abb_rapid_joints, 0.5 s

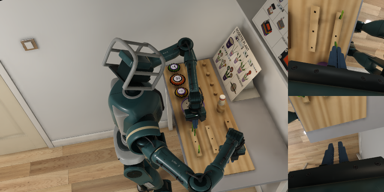R joints 103 61 -107 110 94 -82 -42, 430 -282 220, 0 0 -100, 100 -1 0, 13. L joints 96 18 -111 116 87 -60 6, 330 -10 154, -2 -17 -99, -100 2 2, 0. Torso joints 462. Base. Camera 49 -960 1609, 2 65 -76, 98 -15 -10
T_ROB_R: MoveAbsJ [102.7,60.6,-107.3,109.8,93.6,-81.9,-41.5], vmax, fine, tool0;
T_ROB_R: g_MoveTo 13.2;
T_ROB_L: MoveAbsJ [96.4,17.9,-111.3,115.8,86.9,-60.4,6.2], vmax, fine, tool0;
T_ROB_L: g_MoveTo 0.0;
Set_torso [461.8];
Set_base [0.0,0.0,0.0];

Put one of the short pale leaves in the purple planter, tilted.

T_ROB_R: MoveAbsJ [102.8,60.6,-107.3,109.9,93.6,-82.0,-41.5], vmax, fine, tool0;
T_ROB_L: MoveAbsJ [104.0,45.3,-105.5,130.3,100.9,-62.9,-12.5], vmax, fine, tool0;
T_ROB_L: g_MoveTo 0.3;
Set_base [0.2,0.2,0.0];
